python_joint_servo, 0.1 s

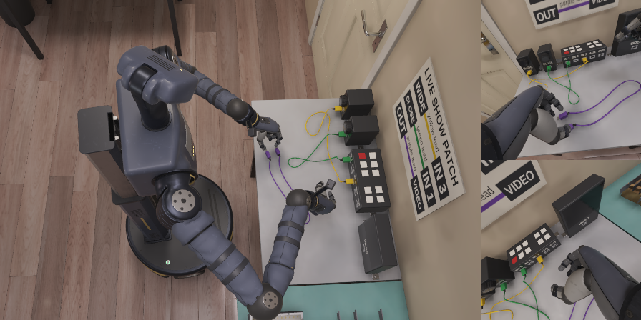R joints 71 59 -88 119 41 -59 150, 549 -171 966, 36 69 -62, 54 -70 -47, 18, tips 15 24 124, 15 70 125, 6 44 74, -10 41 66, -22 39 59. L joints 12 28 -45 132 6 -83 70, 410 50 898, 4 -38 -93, -99 -11 0, 18, tips 15 -24 124, 15 -70 125, 6 -43 74, -10 -41 66, -22 -39 60. Torso joints 735. Base. Camera 142 -549 2322, 10 37 -93, 98 -19 3
right.servo_j([1.239, 1.025, -1.540, 2.084, 0.711, -1.035, 2.625])
right.gripper.move(0.018)
right.move_thumb(0.015, 0.024, 0.124)
right.move_index(0.015, 0.070, 0.125)
right.move_middle(0.006, 0.044, 0.074)
right.move_ring(-0.010, 0.041, 0.066)
right.move_little(-0.022, 0.039, 0.059)
left.servo_j([0.218, 0.489, -0.782, 2.310, 0.112, -1.449, 1.216])
left.gripper.move(0.018)
left.move_thumb(0.015, -0.024, 0.124)
left.move_index(0.015, -0.070, 0.125)
left.move_middle(0.006, -0.043, 0.074)
left.move_ring(-0.010, -0.041, 0.066)
left.move_little(-0.022, -0.039, 0.060)
torso.move(0.735)
base.move(0.000, 0.000, 0.000)

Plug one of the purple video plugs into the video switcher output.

right.servo_j([1.237, 1.029, -1.540, 2.086, 0.711, -1.032, 2.624])
right.gripper.move(0.017)
right.move_little(-0.021, 0.039, 0.059)
left.servo_j([0.219, 0.486, -0.785, 2.309, 0.109, -1.452, 1.216])
left.move_thumb(0.014, -0.023, 0.124)
left.move_middle(0.006, -0.044, 0.074)
left.move_little(-0.021, -0.039, 0.060)
base.move(0.000, 0.000, 0.052)
